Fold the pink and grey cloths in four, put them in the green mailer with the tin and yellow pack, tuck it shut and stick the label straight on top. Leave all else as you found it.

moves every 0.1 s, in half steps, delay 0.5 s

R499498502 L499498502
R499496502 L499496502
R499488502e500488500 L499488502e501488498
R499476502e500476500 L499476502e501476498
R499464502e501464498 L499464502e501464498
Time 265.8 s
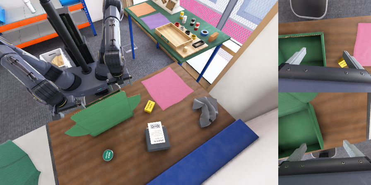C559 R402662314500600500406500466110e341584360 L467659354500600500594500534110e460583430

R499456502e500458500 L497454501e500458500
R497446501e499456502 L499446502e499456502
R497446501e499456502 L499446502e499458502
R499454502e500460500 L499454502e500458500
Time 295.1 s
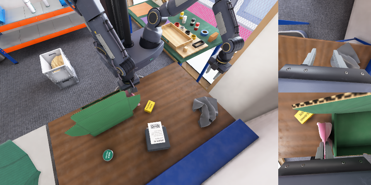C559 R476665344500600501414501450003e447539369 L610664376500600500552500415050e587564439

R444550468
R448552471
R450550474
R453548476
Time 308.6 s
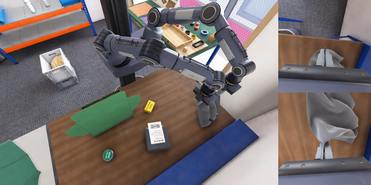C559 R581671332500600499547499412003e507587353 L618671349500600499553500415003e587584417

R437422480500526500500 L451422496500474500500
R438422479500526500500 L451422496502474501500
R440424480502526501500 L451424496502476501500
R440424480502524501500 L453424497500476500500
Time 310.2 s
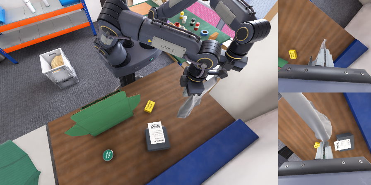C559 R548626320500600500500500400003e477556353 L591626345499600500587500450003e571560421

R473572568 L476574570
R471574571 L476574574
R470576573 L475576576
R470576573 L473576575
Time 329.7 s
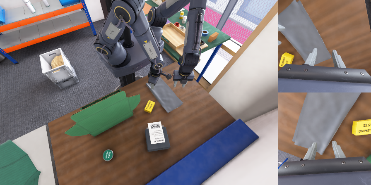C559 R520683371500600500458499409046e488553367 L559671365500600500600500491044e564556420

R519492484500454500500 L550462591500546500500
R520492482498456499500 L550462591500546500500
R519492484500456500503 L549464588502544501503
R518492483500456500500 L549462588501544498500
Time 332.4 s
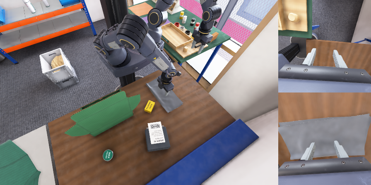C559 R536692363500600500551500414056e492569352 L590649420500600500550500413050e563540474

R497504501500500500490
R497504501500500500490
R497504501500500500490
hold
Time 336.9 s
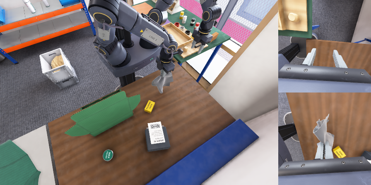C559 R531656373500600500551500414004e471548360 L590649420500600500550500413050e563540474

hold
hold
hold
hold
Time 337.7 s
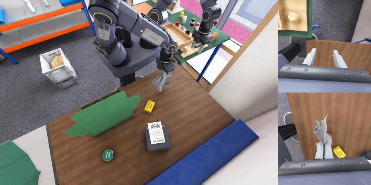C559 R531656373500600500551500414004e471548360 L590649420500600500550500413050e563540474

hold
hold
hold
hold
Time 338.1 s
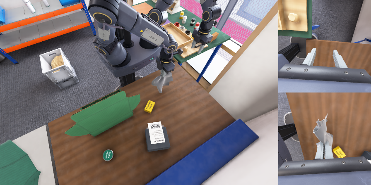C559 R531656373500600500551500414004e471548360 L590649420500600500550500413050e563540474

hold
hold
hold
hold
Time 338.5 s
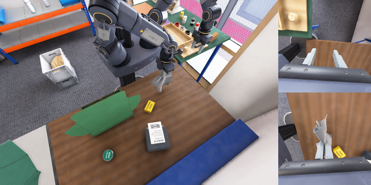C559 R531656373500600500551500414004e471548360 L590649420500600500550500413050e563540474

hold
R474500489500530500500
R448502478500558500500
R437504473500568500500
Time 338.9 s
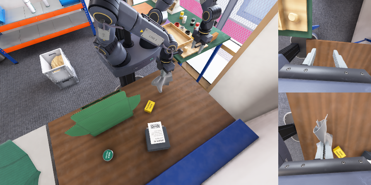C559 R531656373500600500551500414004e471548360 L590649420500600500550500413050e563540474

R437504473500570500500
R437504473500570500500
R438504474500568500500
R438504474500568500500
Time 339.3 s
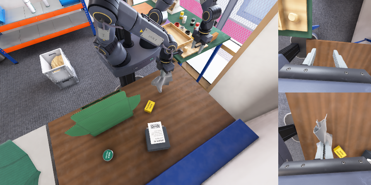C559 R529656372500600500544500410004e470548360 L591649420500600500550500413050e563540474

R438504474500570500500
R439502473500568500500
R441504474500566500500
R439506473500560500500
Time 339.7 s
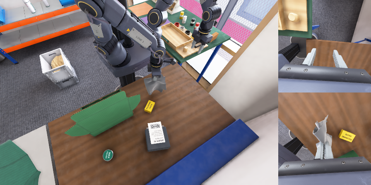C559 R516657366501600500494500400004e461543364 L590649420500600500550500413050e563540474

R438508472499552502500
R429512464499542502500
R417516456500530500500
R409522449500516500500
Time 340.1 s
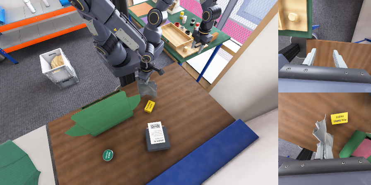C559 R502658359501600500441500419004e451540368 L590649420500600500550500413050e563540474

R408528447500506500500
R415532451
R420534454
R427536455
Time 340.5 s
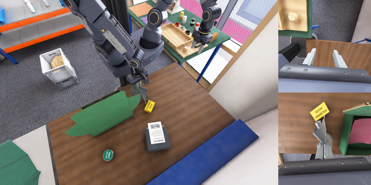C559 R488661352500600500416500445004e444539369 L590649420500600500550500413050e563540474

R430538457
R432542461
R436544463
R438544467
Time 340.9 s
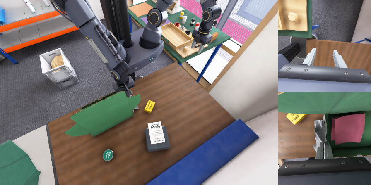C559 R470667341501600500414501450004e439541365 L590649419500600500550500413050e563540474

R442544469
R449544472
R456542476500500500517
R468526483
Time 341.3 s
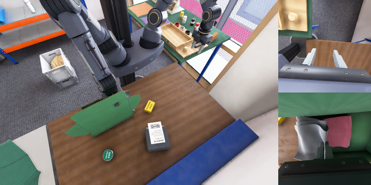C559 R457675332501600500414501450004e437545359 L590649419500600500550500413050e563540474

R482506491499500502537
R489498495
R490498497
hold
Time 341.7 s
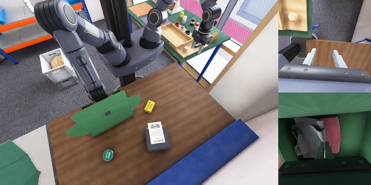C559 R444686325501600500414501449004e431555348 L590649419500600500550500413050e563540474

hold
hold
hold
hold
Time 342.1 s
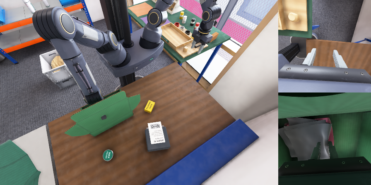C559 R440688323500600500414500449029e430556347 L590649419500600500550500413050e563540474

R501498503
hold
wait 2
R494476499
R489450495
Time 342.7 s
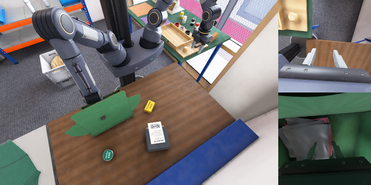C559 R439688322500600500414500449041e430556347 L590649419500600500550500413050e563540474

R494422499
R506410506
R523414516
R539434528500500500506
R564466541
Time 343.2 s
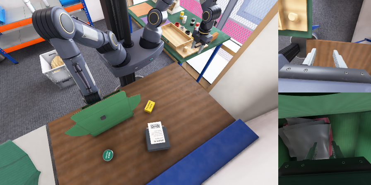C559 R439687322500600500414500450041e429555348 L590649419500600500550500413050e563540474

R579494551501500498510
R587504557
R589506561500500500514e523498493
R589506561
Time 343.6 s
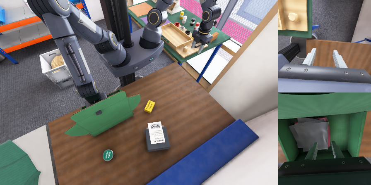C559 R440669323500600500414500450041e427545363 L590649420500600500550500413050e563540474

R590506560501500498505
R590506560
R589506558501502498504
R589506558
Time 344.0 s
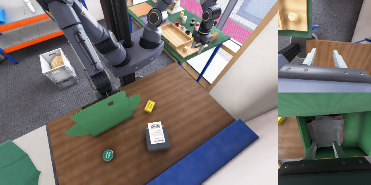C559 R458666334500600500414500450055e432541367 L590649419500600500550500413050e563540473

R590506557500502500504
R586508547498508499500
R576510532497518498500
R564512511494530499500
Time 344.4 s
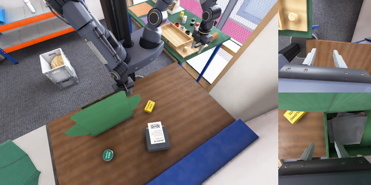C559 R475667345500600500414500449060e439542365 L590649419500600500550500413050e563540474

R550514491491540499500
R539514474489550498500
R531516465488556497500
R524518453487562499500e557514511
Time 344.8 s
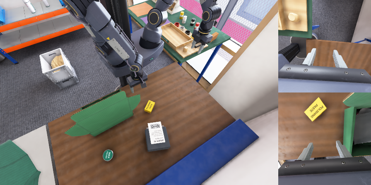C559 R496669357500600499411499454068e458543363 L590649420500600500550500413050e563540474

R522518445484568500500e559518510
R521518442484572500500
R519516449485566498500
R510510468489540498500
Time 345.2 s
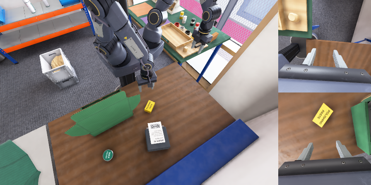C559 R506672356499600493402498479068e469545365 L590649420500600500550500413050e563540474

R502502489
hold
hold
hold
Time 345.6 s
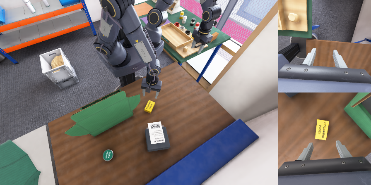C559 R511676345494599484404498528068e481548367 L590649420500600500550500413050e563540474

hold
R497500501
hold
hold
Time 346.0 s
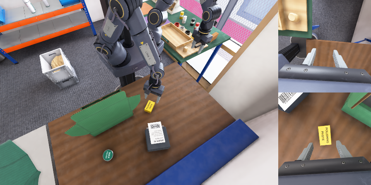C559 R513677341491598481410501545068e486550369 L590649420500600500550500413050e563540474

hold
R493530496
R489558491500498500500
R491562492
R495548497
R497542501
R497538501
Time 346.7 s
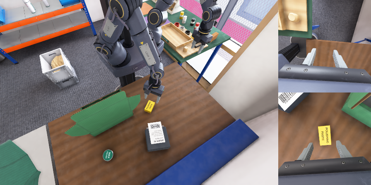C559 R512680340491598481410501544068e488552368 L590649420500600500550500413050e563540474

R498524499
hold
hold
R497498501500500500468
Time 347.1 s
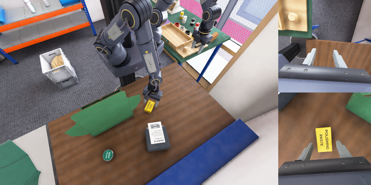C559 R511691339491598481410500543068e497560366 L590649420500600500550500413050e563540474

hold
hold
hold
hold
hold
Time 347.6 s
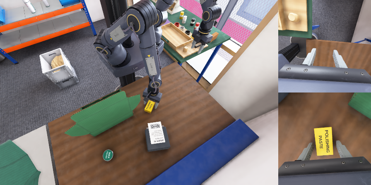C559 R511695339491598481410501543068e499562366 L590649420500600500550500413050e563540474

hold
hold
R499454502
R498408503
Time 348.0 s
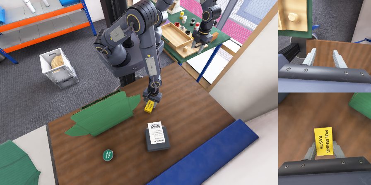C559 R511695339491598481410500543045e499562365 L590649420500600500550500413050e563540474

R494392510
R487406525e421438522
R481434551
R470454573
R457472575500496500500
R445478560500492500500
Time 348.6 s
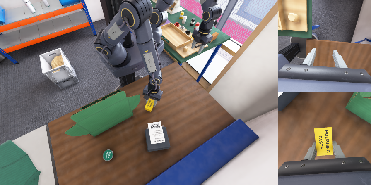C559 R511685339492598481410501543044e492555367 L590649419500600500550500413050e563540474

R435486531502486501500
R428492499502480501500
R420496470500474500500
R412496451500470500500
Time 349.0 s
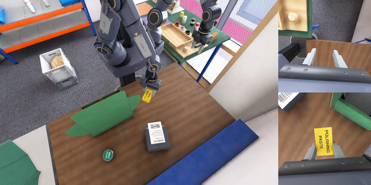C559 R507670349492598481410501543044e479543375 L590649420500600500550500413050e563540474

R408498444500468500500
R404498442499466502500
R406498443499466502500
R407498441499466502500
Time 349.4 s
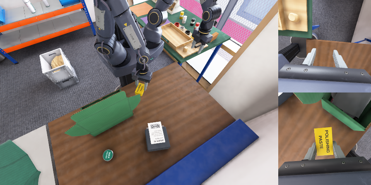C559 R494667356494598481406500534044e468538379 L590649420500600500550500413050e563540474

R413498443497468501500
R416498446497470501500
R419498448499470502500
R419498448500470500500
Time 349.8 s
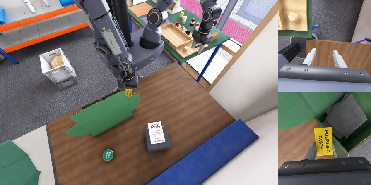C559 R473667343499598480400500507044e447537373 L590649419500600500550500413050e563540474

R416498449500470500500
R411498446499468502500
R415504448499468502500
R426516453500472500500
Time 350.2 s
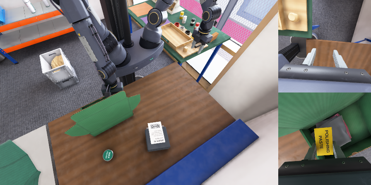C559 R457667332503598479401501487044e436539372 L590649419500600500550500413050e563540474

R442536460500478500500
R465564469499486502500
R488580481497492501500
R501586487
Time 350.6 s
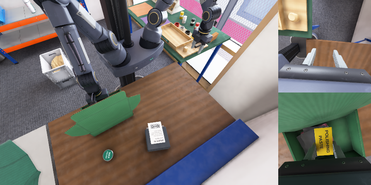C559 R440667320508598481406501466044e425542370 L590649419500600500550500413050e563540474

R503578495
R503560499
R501542503500500500514
R499520502500500500510
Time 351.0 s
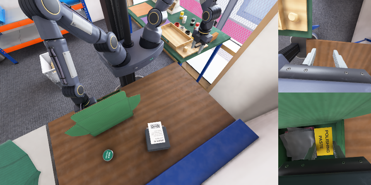C559 R428675311511598483413501451044e417549361 L590649419500600500550500413050e563540473

R499502502
hold
hold
hold
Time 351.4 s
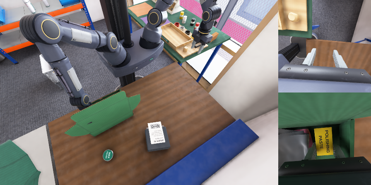C559 R428691309511598482414500450044e415561348 L590649419500600500550500413050e563540474

hold
hold
hold
hold
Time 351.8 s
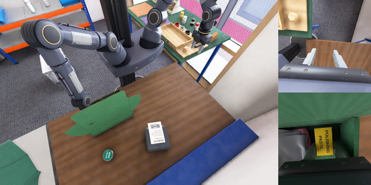C559 R428694309511598482414500450054e415563346 L590649419500600500550500413050e563540474

hold
R502498501
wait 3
R498478503
R498454503
R498434508
R495420511
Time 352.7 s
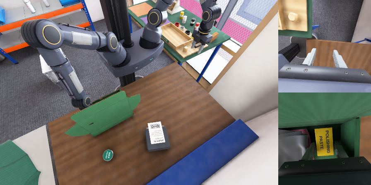C559 R429694309511598482414500450054e415563346 L590649419500600500550500413050e563540474

R492412514
R493410512
R497444510
hold
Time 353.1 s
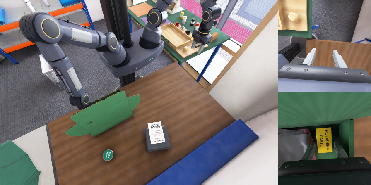C559 R428688309511598482414500450054e415560349 L590649419500600500550500413050e563540474

hold
hold
hold
hold
